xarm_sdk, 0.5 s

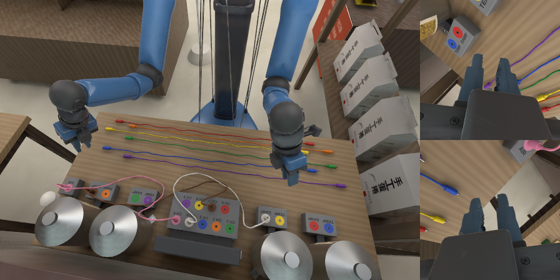R 586 -429 969, 17 -34 -92, 79 -51 34, 20. L 603 238 967, 30 33 -89, -84 -35 -41, 20. Base. Camera 817 39 1541, -47 -8 -88, -14 99 -2
right.set_servo_cartesian([585.9, -429.3, 969.4, 160.1, 10.3, 53.4])
right.set_gripper_position(181)
left.set_servo_cartesian([603.5, 238.3, 967.4, -155.2, 9.7, -62.9])
left.set_gripper_position(177)
base.move(0.0, 0.0, 0.0)

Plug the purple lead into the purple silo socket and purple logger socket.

right.set_servo_cartesian([563.6, -385.6, 942.6, 164.2, 27.0, 64.8])
left.set_servo_cartesian([576.4, 345.0, 956.8, -163.0, 28.7, -71.2])
base.move(0.1, 0.0, 0.0)
